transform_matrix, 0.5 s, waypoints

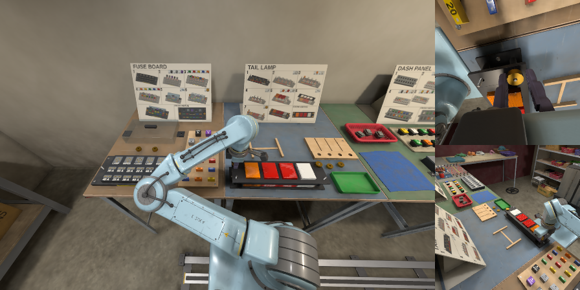R 351 120 72, 0 1 -100, 100 -1 0, 29. Base. Camera 17 186 575, 66 1 -76, 2 -100 0
matrix: 0.006 1.000 -0.001 0.351 1.000 -0.006 0.012 0.120 0.012 -0.001 -1.000 0.072; gripper: 0.029
base: 0.000 0.000 0.000

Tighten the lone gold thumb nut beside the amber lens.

matrix: -0.842 0.540 0.000 0.356 0.540 0.842 0.015 0.106 0.008 0.013 -1.000 0.071; gripper: 0.036
